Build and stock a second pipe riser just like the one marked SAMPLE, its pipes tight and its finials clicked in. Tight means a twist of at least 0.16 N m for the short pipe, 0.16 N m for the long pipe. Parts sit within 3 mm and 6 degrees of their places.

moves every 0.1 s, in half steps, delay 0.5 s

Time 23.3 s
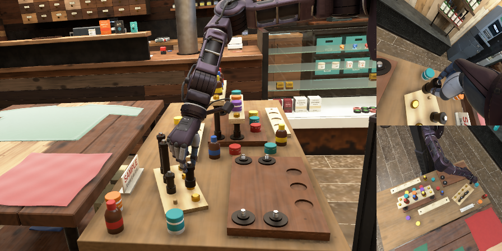C520 R495589416499600500447500415010t513524605i513556605m506537554r492534549l482533544e530507485

R546490479500462500500
R546492479500462500500
R546494479500462500500
R547496480500460500500
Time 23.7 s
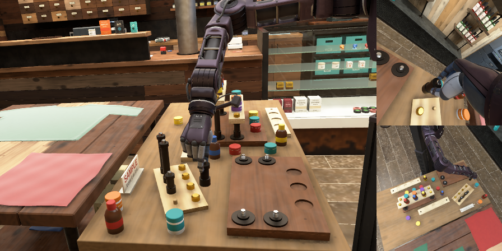C520 R503586412499600500472500404011t513524605i513556605m506538553r492535548l482534543e531507486

R547494480500460500500
R544494480500460500500
R544496480500462500500
R546498479502462499500e497508472
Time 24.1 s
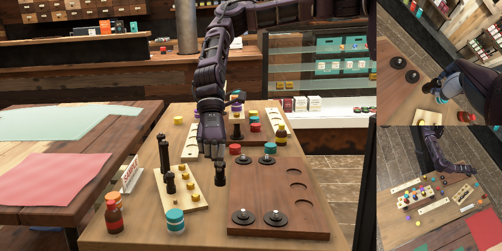C520 R512585408499600500499500400011t513524605i513556605m506538553r492535547l482535543e531509486

R546500479502462499500e498506473
R544502480500462500500e497510469
R545504482500462500500
R544508480500462500500
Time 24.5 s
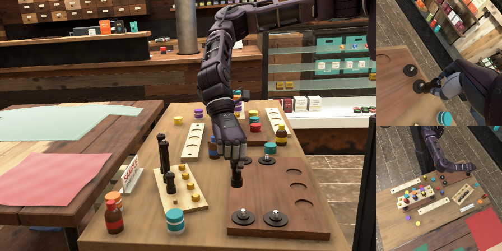C520 R521584404499600500527500404011t513524605i513556605m506538553r492535547l482535543e531512483

R544514480500462500500
R541522482500466500500
R535530485500472500500
R524536490500480500500
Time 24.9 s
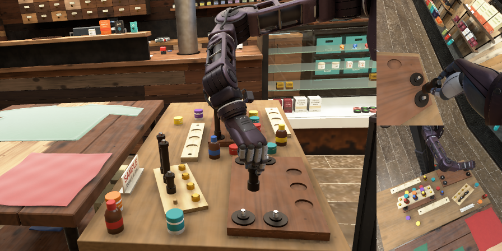C520 R530584400500600500552500415011t513524605i513556605m506538553r492535547l482535543e530514478

R513536494500490500500
R508528497500496500500
hold
hold
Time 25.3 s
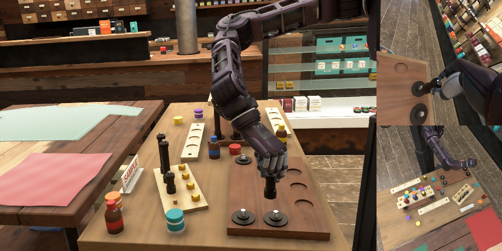C520 R538588396500600500572500431011t513524605i513556605m506538553r492535547l482535543e531518470

R502498499
hold
hold
R502500499501500502500
